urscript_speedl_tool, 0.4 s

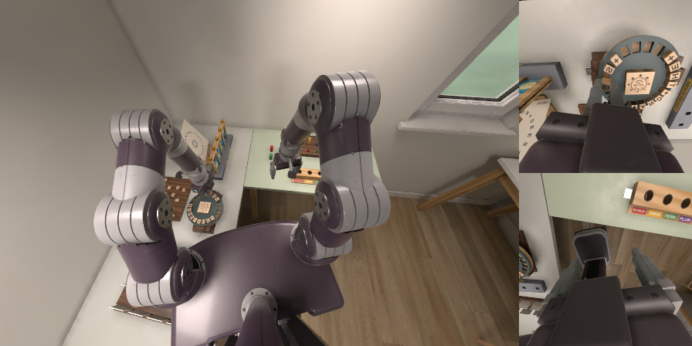R 106 638 384, 0 100 0, 97 0 23, 94. L -240 739 342, 0 100 0, -34 0 -94, 16. Base. Camera 1647, 0 86 51, 100 0 0

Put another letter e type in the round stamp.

speedl(in_tool([0.000, -0.001, 0.000, 0.00, 0.00, 0.00]), a=5) # right
rq_move(0) # right
speedl(in_tool([0.001, -0.002, 0.015, 0.00, 0.00, -0.02]), a=5) # left
rq_move(255) # left
set_base([0.000, 0.000, 0.000])
